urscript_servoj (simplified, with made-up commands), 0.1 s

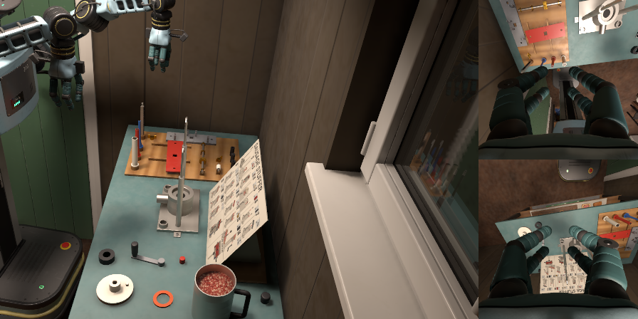R joints -18 138 52 96 -41 104 132, 386 -224 1238, 0 0 -100, 0 100 0, 24, tips 19 -17 131, 19 23 132, -19 23 132, -19 -23 132. L joints 131 1 -131 30 -38 109 -67, 558 129 1227, 0 0 -100, 0 -100 0, 30, tips 19 23 131, 19 -23 131, -19 -23 131, -19 23 131. Torso joints 676. Base. Camera 895 -1291 1870, -1 82 -57, 99 10 13
right: servoj([-0.3127, 2.4047, 0.9043, 1.6738, -0.7153, 1.8085, 2.3022])
right: rq_move(200)
right: set_thumb([0.019, -0.017, 0.131])
right: set_index([0.019, 0.023, 0.132])
right: set_middle([-0.019, 0.023, 0.132])
right: set_ring([-0.019, -0.023, 0.132])
left: servoj([2.2852, 0.0253, -2.2780, 0.5304, -0.6666, 1.8992, -1.1771])
left: rq_move(187)
left: set_thumb([0.019, 0.023, 0.131])
left: set_index([0.019, -0.023, 0.131])
left: set_middle([-0.019, -0.023, 0.131])
left: set_ring([-0.019, 0.023, 0.131])
set_torso([0.676])
set_base([0.000, 0.000, 0.0000])

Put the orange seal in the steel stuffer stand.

right: rq_move(224)
right: set_thumb([0.019, -0.011, 0.131])
right: set_index([0.019, 0.017, 0.132])
right: set_middle([-0.019, 0.017, 0.132])
right: set_ring([-0.019, -0.017, 0.132])
left: set_index([0.019, -0.023, 0.132])
left: set_middle([-0.019, -0.023, 0.132])
left: set_ring([-0.019, 0.023, 0.132])
